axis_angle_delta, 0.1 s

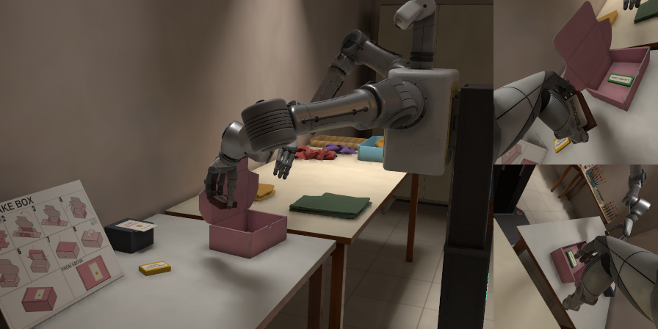R 541 -231 991, 27 9 -96, -36 93 -1, 90, tips 10 -2 134, 25 105 136, 7 104 135, -12 105 132. L 562 212 985, 2 -1 -100, -77 64 -2, 81, tips 11 -3 134, 25 -99 135, 7 -100 135, -12 -99 131. Base. Camera -174 1750 1429, 39 -90 -19, -92 -40 2

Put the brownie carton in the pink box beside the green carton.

right position: 0.0 0.0 0.0; gripper: 9.1; thumb: 0.0 0.0 0.0; index: 0.0 0.0 0.0; middle: 0.0 0.0 0.0; ring: 0.0 -0.1 0.0
left position: 0.1 -4.9 -2.5; rotation: -0.04 -0.10 0.99 10.1; gripper: 6.6; thumb: -0.1 -1.0 0.1; index: -0.1 0.6 0.1; middle: 0.0 0.2 0.0; ring: 0.0 0.1 0.0
base: 0.0 0.0 0.0
